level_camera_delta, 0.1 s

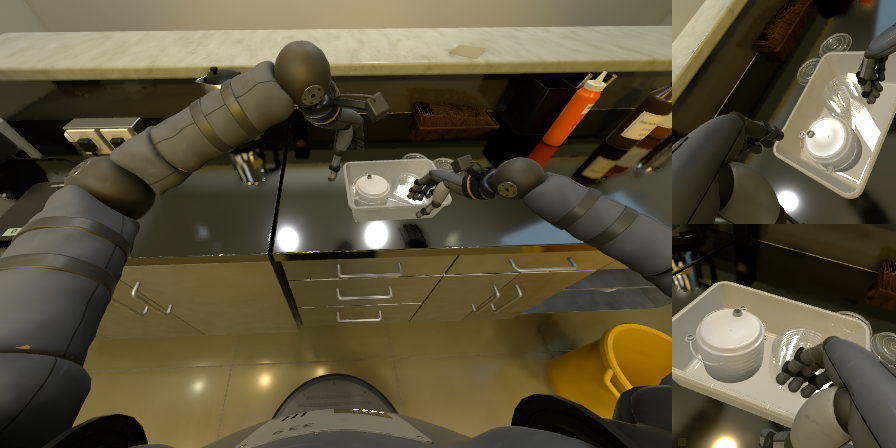R 205 447 425, -47 88 -3, -8 -1 100, 47, tips 15 16 125, 21 77 126, 4 77 125, -13 78 122, -28 80 109. L 22 321 433, 0 100 0, -50 0 -87, 96, tips 15 12 123, 21 -106 124, 4 -107 125, -13 -107 122, -28 -105 102. Camera 520, 0 78 63, 100 0 0

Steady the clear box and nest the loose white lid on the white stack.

R500470499500500500501t500500500i500500500m500499500r500500500l500500500 L493496495499500500500t500500500i500501500m500500500r500500500l500500500
